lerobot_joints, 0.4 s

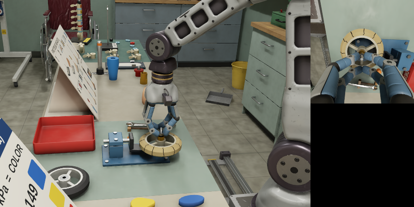R joints 40 3 125 0 51 -43, 614 -245 86, 0 0 -100, 100 5 0, 7, tips 19 -12 146, 18 11 146, -18 6 143, -18 -6 143. Torso joints 219. Camera 805 630 551, -18 -90 -39, -98 18 4
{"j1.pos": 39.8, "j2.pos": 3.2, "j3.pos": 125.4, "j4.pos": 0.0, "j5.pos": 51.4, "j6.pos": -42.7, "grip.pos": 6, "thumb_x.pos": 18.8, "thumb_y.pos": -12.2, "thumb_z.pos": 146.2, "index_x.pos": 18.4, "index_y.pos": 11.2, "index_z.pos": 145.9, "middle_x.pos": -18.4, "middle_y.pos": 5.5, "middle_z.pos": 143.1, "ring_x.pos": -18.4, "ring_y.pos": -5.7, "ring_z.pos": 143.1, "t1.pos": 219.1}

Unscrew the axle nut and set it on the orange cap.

{"j1.pos": 37.4, "j2.pos": 4.0, "j3.pos": 124.4, "j4.pos": 0.0, "j5.pos": 51.7, "j6.pos": -97.1, "grip.pos": 0, "thumb_x.pos": 18.8, "thumb_y.pos": 1.5, "thumb_z.pos": 140.2, "index_x.pos": 18.4, "index_y.pos": -7.3, "index_z.pos": 137.1, "middle_x.pos": -18.4, "middle_y.pos": -5.1, "middle_z.pos": 137.8, "ring_x.pos": -18.4, "ring_y.pos": 5.6, "ring_z.pos": 137.5, "t1.pos": 219.1}
